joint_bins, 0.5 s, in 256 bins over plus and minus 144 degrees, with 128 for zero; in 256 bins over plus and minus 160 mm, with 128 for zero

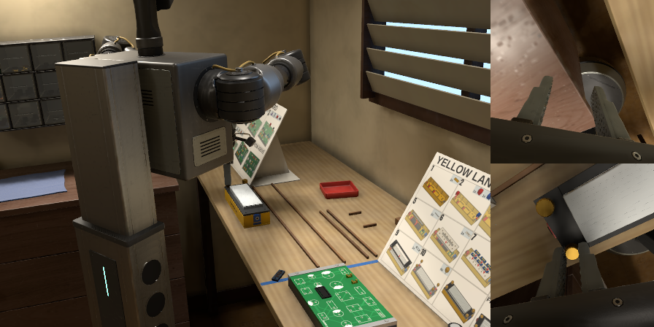R joints 92 -12 -108 102 -71 -2 74, 372 61 840, 0 0 -100, -78 -63 0, 16. L joints 103 47 -118 137 -71 -7 8, 369 303 881, 0 0 -100, 21 -98 0, 47. Torso joints 714. Base. Camera -785 -955 1415, 74 60 -32, 61 -79 -6

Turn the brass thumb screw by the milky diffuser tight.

128 128 128 128 128 128 122 1 128 128 128 128 128 128 128 109 128 128 128 128
